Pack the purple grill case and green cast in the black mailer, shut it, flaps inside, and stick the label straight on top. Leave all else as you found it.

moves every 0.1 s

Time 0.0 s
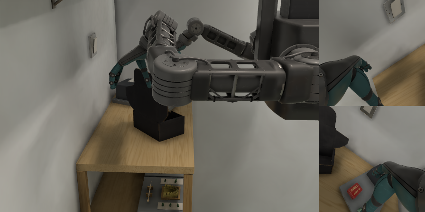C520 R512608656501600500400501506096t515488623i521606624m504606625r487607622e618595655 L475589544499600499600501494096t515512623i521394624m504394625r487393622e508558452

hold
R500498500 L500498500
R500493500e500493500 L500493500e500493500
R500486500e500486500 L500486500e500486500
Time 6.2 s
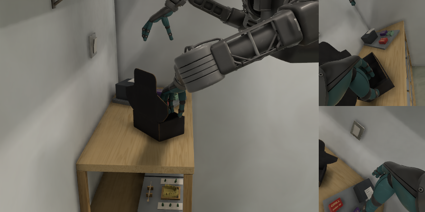C520 R498572664501600500400501494096t515488623i521606624m504606625r487607622e604560676 L512626574500600500559500420037t515479624i521427625m504427625r488427622e524555465

L499521500
L499527500
L499525500e504510503
L500515499
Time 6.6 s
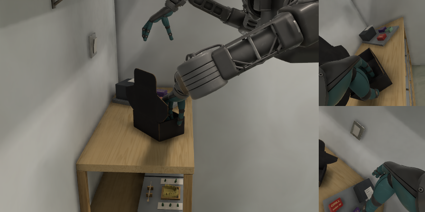C520 R498572664501600500400501494096t515488623i521606624m504606625r487607622e604560676 L512636574500600500559500420037t515479624i521427625m504427625r488427622e526560467

L500505500
hold
L500500500t500496500i500504500m500505500r500505500
hold
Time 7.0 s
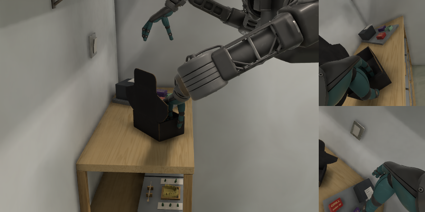C520 R498572664501600500400501494096t515488623i521606624m504606625r487607622e604560676 L512637574500600500559500420035t515478624i521428625m504428625r488428622e526560467

Lt500496500i500504500m500505500r500505500
Lt500496500i500504500m500505500r500505500
Lt500496500i500504500m500505500r500505500
Lt500496500i500504500m500505500r500505500
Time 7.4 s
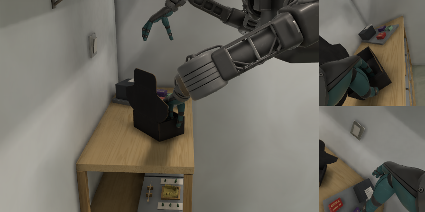C520 R498572664501600500400501494096t515488623i521606624m504606625r487607622e604560676 L512637574500600500559500420023t515473624i521434625m504435625r488435622e526560467

Lt500496500i500504500m500505500r500505500
Lt500496500i500504500m500505500r500505500
Lt500496500i500505500m500505500r500505500
Lt500496500i500505500m500505500r500506500
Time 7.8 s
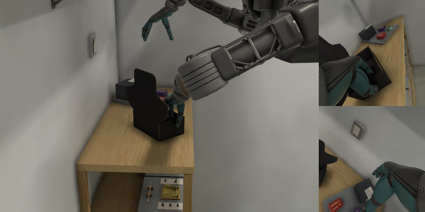C520 R498572664501600500400501494096t515488623i521606624m504606625r487607622e604560676 L512637574500600500559500420013t515468624i521439625m504441626r488441622e526560467

Lt499496500i500505500m500506500r500506500
Lt499496500i500505500m500506500r500506500
Lt499500500i500505500m500500499r500501499
Li500505500
